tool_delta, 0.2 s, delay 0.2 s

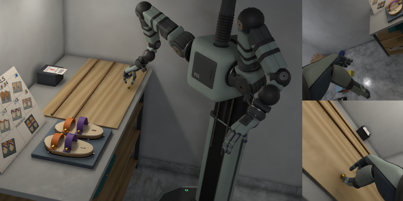R -36 1001 2036, 0 100 -1, -98 0 20, 13, tips 12 21 105, 13 57 105, 6 37 62, -9 34 55. L 357 754 1121, 0 100 1, 83 -1 56, 81, tips 13 10 103, 18 -89 104, 3 -90 105, -11 -90 102. Base. Camera 1051, 4 48 88, 100 -9 0

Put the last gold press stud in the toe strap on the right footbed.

R496500514499501500500t500500500i500500500m500500500r500500500 L500501500500500500500 B500500500
